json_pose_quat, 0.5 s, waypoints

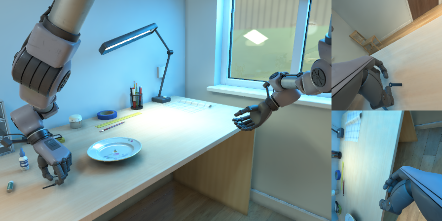R 480 -197 98, -2 99 -17, 53 -14 -83, 27, tips 15 26 124, 22 68 126, 5 68 125, -13 68 122, -33 69 110. L 234 489 7, 0 0 -100, 52 85 0, 11, tips 16 -28 107, 22 -63 108, 5 -43 71, -11 -40 63, -27 -38 57. Base. Camera -456 217 430, 95 -11 -29, -12 -99 -2
{"right": {"position": [0.480, -0.197, 0.098], "rotation": [0.621, -0.733, -0.217, -0.173], "gripper": 0.027, "thumb": [0.015, 0.026, 0.124], "index": [0.022, 0.068, 0.126], "middle": [0.005, 0.068, 0.125], "ring": [-0.013, 0.068, 0.122], "little": [-0.033, 0.069, 0.110]}, "left": {"position": [0.234, 0.489, 0.007], "rotation": [0.001, -0.272, -0.962, 0.000], "gripper": 0.011, "thumb": [0.016, -0.028, 0.107], "index": [0.022, -0.063, 0.108], "middle": [0.005, -0.043, 0.071], "ring": [-0.011, -0.040, 0.063], "little": [-0.027, -0.038, 0.057]}, "base": [0.000, 0.000, 0.000]}

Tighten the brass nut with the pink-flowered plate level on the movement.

{"right": {"position": [0.480, -0.196, 0.098], "thumb": [0.015, 0.027, 0.124], "index": [0.023, 0.068, 0.126], "ring": [-0.013, 0.069, 0.122], "little": [-0.032, 0.069, 0.110]}, "left": {"position": [0.249, 0.472, 0.055], "rotation": [-0.001, 0.030, -1.000, 0.000], "gripper": 0.012, "thumb": [0.015, -0.028, 0.108], "index": [0.022, -0.065, 0.110], "middle": [0.005, -0.043, 0.074], "ring": [-0.011, -0.040, 0.066], "little": [-0.027, -0.038, 0.060]}}
